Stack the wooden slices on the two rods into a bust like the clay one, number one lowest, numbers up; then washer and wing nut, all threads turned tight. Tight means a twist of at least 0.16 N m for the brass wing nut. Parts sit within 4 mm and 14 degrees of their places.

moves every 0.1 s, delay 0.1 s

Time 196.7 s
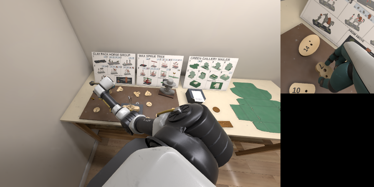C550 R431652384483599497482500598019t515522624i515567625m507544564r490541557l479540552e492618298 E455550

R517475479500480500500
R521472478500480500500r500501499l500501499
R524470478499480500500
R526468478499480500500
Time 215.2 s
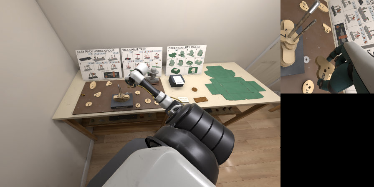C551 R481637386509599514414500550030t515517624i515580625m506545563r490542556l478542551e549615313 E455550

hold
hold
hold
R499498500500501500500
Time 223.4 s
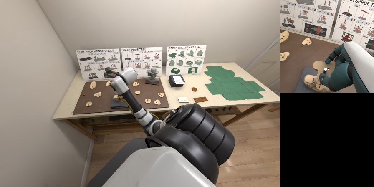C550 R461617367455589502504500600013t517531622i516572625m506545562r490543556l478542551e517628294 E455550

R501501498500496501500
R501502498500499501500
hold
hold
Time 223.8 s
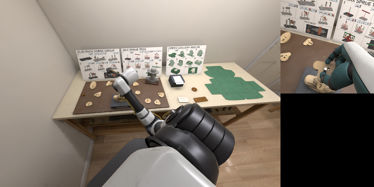C550 R461618368454589500500500600011t516533622i515572625m506545562r490543556l478542551e521628295 E455550

R499498498500500500500
hold
hold
hold
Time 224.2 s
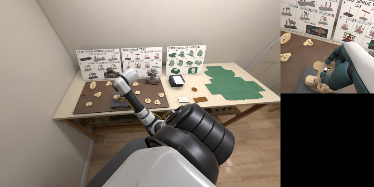C550 R461618368453588500500500600010t516533622i515572625m506545562r490543556l478542551e521628295 E455550

hold
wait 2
Rt500499500i501492498m500500501l500500501
Rt500490502i501501500m500499504r500499502l501500501
Rt499478502i500512500m500498508r500498507l501498505
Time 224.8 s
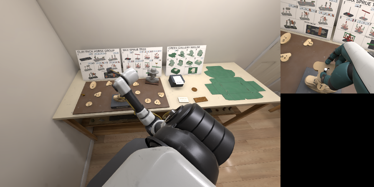C550 R461618368453588500500500600012t516531623i515572625m506545564r490542557l478542551e521628295 E455550

Rt499474502i500517500m500500506r500498509l501498508
Ri499516500m500500506
Ri500508500m500500505r500500504
hold
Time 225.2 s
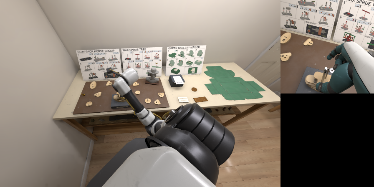C550 R461618368453588500500500600045t515506625i515589625m506544572r490540565l479539559e521628295 E455550

hold
R501498499500500499500
R504498499500500497500
R508498499500500495500
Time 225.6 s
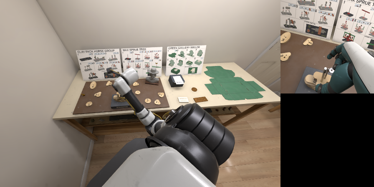C550 R462618368455589500500500600046t515505625i515589625m506543574r490541566l479540559e521628296 E455550

R510498499500500494500
R510497498500500494500
R510497498501500494500
R509495499501500493500
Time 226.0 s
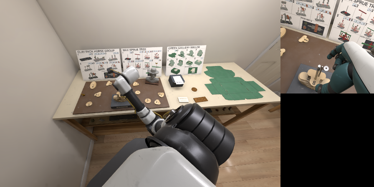C550 R467617368462593500500500600046t515505625i515589625m506543574r490541566l479540559e522628297 E455550

R506487499500500493500
R501482499500500492500
R498485499500500488500
R496491499500500484500
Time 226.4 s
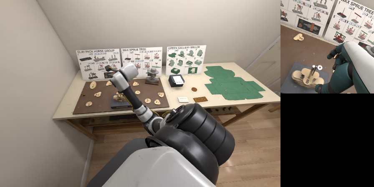C550 R469613368473596501500499600046t515505625i515589625m506543574r490541566l479540559e513626299 E455550

R495494499499500482500
R496495498500500482500
R497495498500500486500
R498495498500500490500
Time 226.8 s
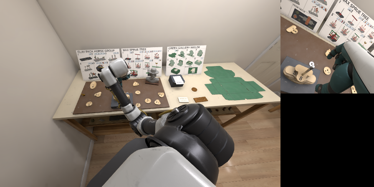C550 R468611368494600500500500600046t515505625i515589625m506543574r490541566l479540559e501622298 E455550

hold
hold
hold
hold
hold
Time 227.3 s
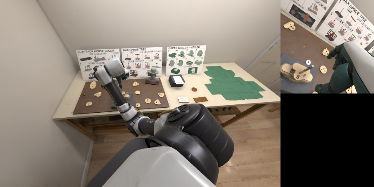C550 R468611368500600500500500600046t515505625i515589625m506543574r490541566l479540559e496620298 E455550

hold
hold
R500499498
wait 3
R504506503500497500500t500501500i500498500
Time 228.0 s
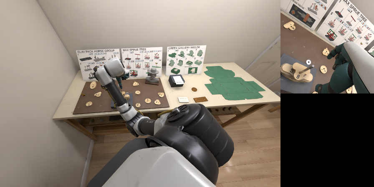C550 R468611368500600500500500600046t515505625i515589625m506543574r490541566l479540559e496621297 E455550

R509516508500492500500t500505500i500494500m500500499r500500499
R518525517500487500500t500501500i500498500m500501500r499500500
R525529524500483501500t500506500i500494500m500500499r500500499l500500499
R529527529500481501500t500499500i500501500m500500501r500500501l500500501
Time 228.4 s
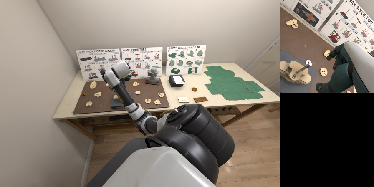C550 R473618373501600500488500599042t515508625i515585625m506544574r490540566l479540559e507623300 E455550

R531524530500481501500
R531519531501481501500i500503500
R532516532500480501500
R532515533500480501500
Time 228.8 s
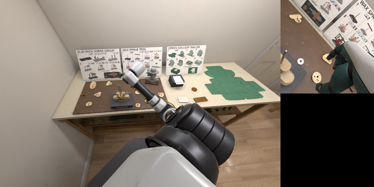C550 R486629387500600500459501591043t515507625i515586625m506543574r490540566l478540560e548616314 E455550

R532515531500481501500
R527514525500485502500
R521511518500489502500
R511506509500494501500
